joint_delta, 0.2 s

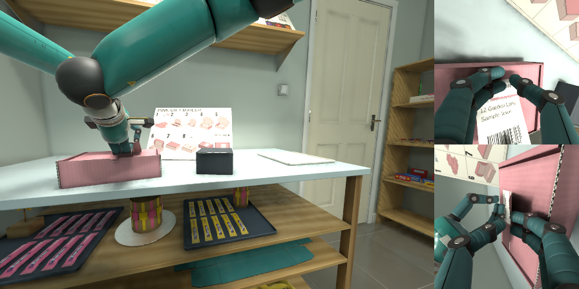R joints 139 13 -109 79 -137 61 108, 640 196 911, 87 21 -45, -42 -16 -89, 5, tips 0 -10 143, 12 13 146, -12 12 146. L joints 128 59 -109 59 -50 52 -60, 738 220 890, 35 -32 -88, 19 -90 40, 5, tips 0 12 145, 12 -11 146, -12 -8 145. Torso joints 362. Base. Head -8 6. Camera 183 -13 947, 98 -14 -11, -14 -99 0

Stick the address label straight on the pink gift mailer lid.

R515516514541529518491497t500500500i500497498m500497498 L494497498500498494499510t500501500i500499500m500480506 B500500500
